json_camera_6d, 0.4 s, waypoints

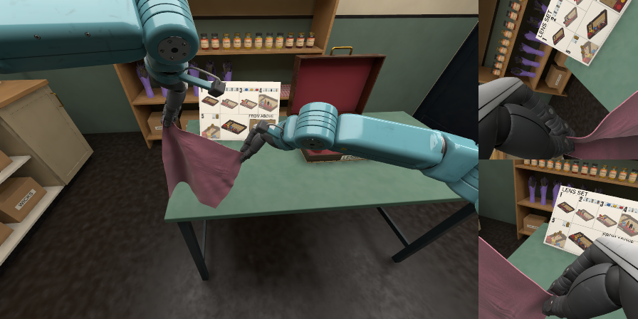R 11 -12 507, -56 63 54, -6 -68 73, 0, tips 13 39 125, 19 51 126, 4 49 125. L -164 -91 426, -40 72 56, 8 64 -77, 0, tips 15 -41 125, 23 -47 125, 5 -47 126. Base. Head -5 42. Camera 595, 0 -74 -67
{"right": {"position": [0.011, -0.012, 0.507], "rotation": [-0.827, -0.379, -0.415, -0.057, -0.677, 0.733], "gripper": 0.000, "thumb": [0.013, 0.039, 0.125], "index": [0.019, 0.051, 0.126], "middle": [0.004, 0.049, 0.125]}, "left": {"position": [-0.164, -0.091, 0.426], "rotation": [0.911, 0.263, 0.316, 0.082, 0.637, -0.766], "gripper": 0.000, "thumb": [0.015, -0.041, 0.125], "index": [0.023, -0.047, 0.125], "middle": [0.005, -0.047, 0.126]}, "base": [0.000, 0.000, 0.000], "head": [-0.086, 0.734]}

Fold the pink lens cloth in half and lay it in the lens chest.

{"right": {"position": [0.031, -0.036, 0.485], "rotation": [-0.918, -0.245, -0.311, -0.065, -0.682, 0.729], "gripper": 0.000, "thumb": [0.017, 0.062, 0.116], "index": [0.020, 0.034, 0.119], "middle": [0.004, 0.044, 0.122]}, "left": {"position": [-0.161, -0.086, 0.424], "rotation": [0.958, 0.161, 0.238, 0.079, 0.649, -0.757], "gripper": 0.000, "thumb": [0.017, -0.061, 0.117], "index": [0.020, -0.035, 0.120], "middle": [0.005, -0.041, 0.122]}, "base": [0.000, 0.000, 0.000], "head": [-0.084, 0.733]}
